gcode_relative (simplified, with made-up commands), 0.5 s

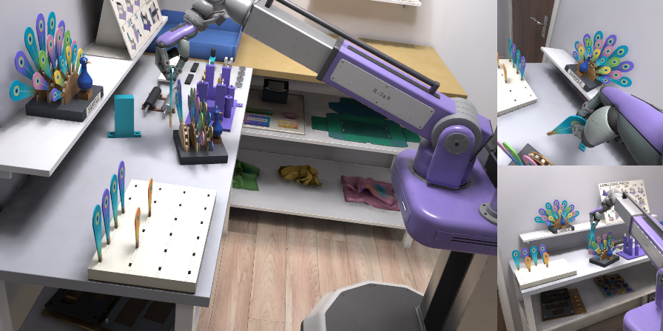R 767 -40 190, -4 21 -98, 90 42 6, 0, tips 15 41 122, 23 55 121, 7 53 123, -8 29 64, -17 31 56. Base. Camera 535 1206 698, 1 -86 -51, -99 -7 11

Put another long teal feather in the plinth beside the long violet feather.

G91 G1 X-10.8 Y-67.8 Z-12.4 A2.7 B0.4 C3.2 S0.0
